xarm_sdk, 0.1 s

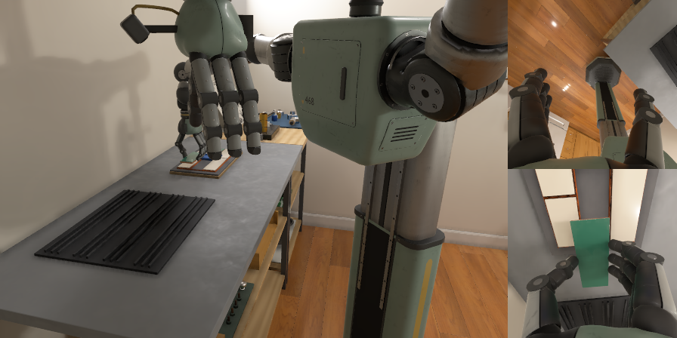R 225 -729 85, -3 2 -100, -78 62 4, 45, tips 0 -31 145, 23 32 147, 0 32 147, -23 32 147. L 442 199 423, 0 0 -100, 0 -100 0, 126, tips 0 76 145, 23 -74 147, 0 -74 147, -23 -74 147. Base. Camera 585 637 537, -39 -85 -35, -91 41 0
right.set_servo_cartesian([225.5, -729.4, 85.0, 177.9, 0.1, -128.7])
right.set_gripper_position(304)
right.move_thumb(0.0, -30.7, 144.8)
right.move_index(23.0, 32.1, 146.7)
right.move_middle(0.0, 32.1, 146.7)
right.move_ring(-23.0, 32.1, 146.7)
left.set_servo_cartesian([442.4, 199.3, 423.4, -180.0, 0.1, 0.1])
left.set_gripper_position(850)
left.move_thumb(0.0, 75.7, 144.9)
left.move_index(23.0, -74.0, 146.6)
left.move_middle(0.0, -74.0, 146.6)
left.move_ring(-23.0, -74.0, 146.6)
base.move(0.0, 0.0, 0.0)

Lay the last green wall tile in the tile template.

right.set_servo_cartesian([186.1, -761.2, 76.8, 178.1, -0.1, -128.7])
right.set_gripper_position(201)
right.move_thumb(0.0, -18.7, 141.8)
right.move_index(23.0, 26.1, 145.7)
right.move_middle(0.0, 24.9, 145.6)
right.move_ring(-23.0, 26.0, 145.7)
left.set_servo_cartesian([442.8, 199.3, 423.3, -180.0, 0.1, 0.1])
base.move(0.1, 0.1, 0.0)
